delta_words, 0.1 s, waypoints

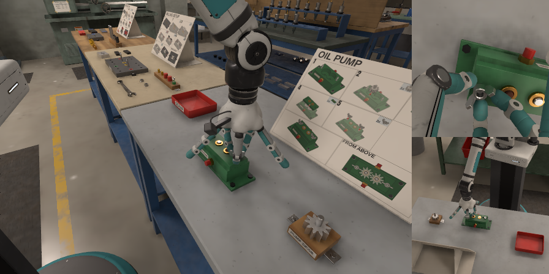R 77 352 433, 0 100 0, 15 0 99, 24, tips 0 -20 146, 111 -36 131, 13 17 146, -11 16 147, -110 -36 132. Base. Camera 432, 0 57 82, 100 0 0

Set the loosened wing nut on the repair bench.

R right 0 tipaway 0 close 8t500503500i502499498m497498500r503495499l498499497 B500500500
